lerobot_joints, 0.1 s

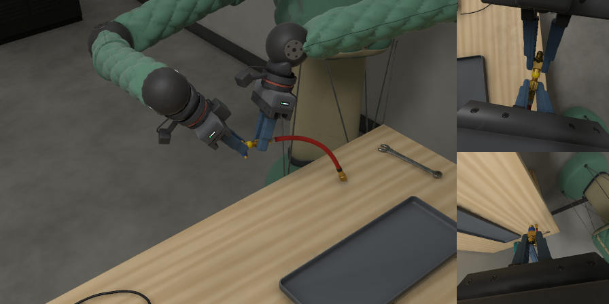R joints 73 58 -60 88 -61 94 107, 805 -375 994, -18 63 -76, -96 -27 0, 15. L joints 104 1 -100 83 -89 62 7, 793 -330 986, 26 -30 -92, -95 -27 -18, 15. Torso joints 574. Camera 1721 -398 1663, -80 0 -60, 4 100 -5
{"right_j1.pos": 72.6, "right_j2.pos": 57.5, "right_j3.pos": -60.2, "right_j4.pos": 87.5, "right_j5.pos": -60.8, "right_j6.pos": 94.0, "right_j7.pos": 106.8, "right_grip.pos": 14, "left_j1.pos": 103.5, "left_j2.pos": 1.2, "left_j3.pos": -100.1, "left_j4.pos": 82.5, "left_j5.pos": -88.5, "left_j6.pos": 62.3, "left_j7.pos": 7.0, "left_grip.pos": 14, "t1.pos": 573.7}

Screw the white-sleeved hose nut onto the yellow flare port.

{"right_j1.pos": 72.6, "right_j2.pos": 57.6, "right_j3.pos": -60.3, "right_j4.pos": 87.7, "right_j5.pos": -61.0, "right_j6.pos": 93.8, "right_j7.pos": 106.8, "right_grip.pos": 0, "left_j1.pos": 108.7, "left_j2.pos": -0.9, "left_j3.pos": -106.3, "left_j4.pos": 87.5, "left_j5.pos": -102.5, "left_j6.pos": 61.0, "left_j7.pos": 16.5, "left_grip.pos": 0, "t1.pos": 573.7}
